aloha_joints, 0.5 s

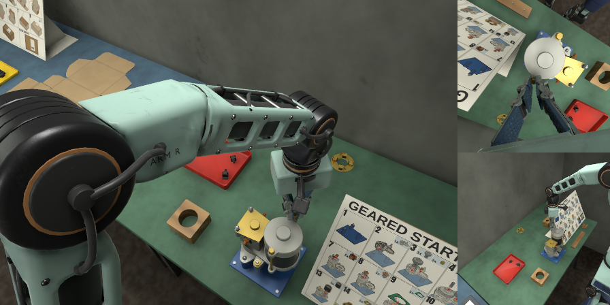R joints -19 22 -27 108 12 53 123, 477 -28 1074, -1 0 -100, -69 72 0, 9. Torso joints 442. Base. Camera 163 -159 1719, 45 42 -79, 58 -81 -10
[-0.330, 0.380, -0.472, 1.893, 0.207, 0.925, 2.141, 0.07, 0.442, 0.000, 0.000, 0.000]

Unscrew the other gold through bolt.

[-0.134, 0.356, -0.240, 1.891, 0.109, 0.915, 1.068, 0.05, 0.442, 0.000, 0.000, 0.000]
